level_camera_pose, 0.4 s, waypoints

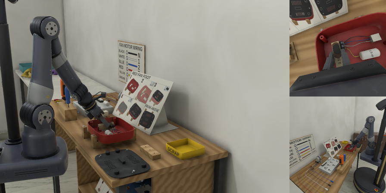R -199 545 1543, 51 81 27, 48 -1 -88, 24. Base. Camera 617, 0 25 97, 100 0 0
R450636636551581527548499412024 B500500500

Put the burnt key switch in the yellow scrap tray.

R451622635552581526546499411000
